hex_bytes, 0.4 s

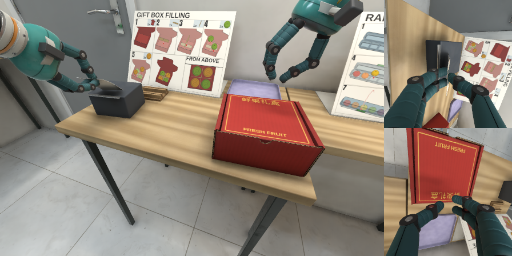R 192 112 347, -29 95 9, -95 -30 8, 14, tips 0 -16 145, 12 15 147, -12 15 146. L -250 137 379, 17 67 73, 12 -75 65, 0, tips 0 6 145, 12 -7 146, -12 -6 146. Base. Head 20 37. Camera 272, 0 61 80, 100 0 0

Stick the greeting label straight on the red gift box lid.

800800800800800800E258008008008008008008008008003EA86E7388667E4807FFF800800800800800800800800800800800800800800
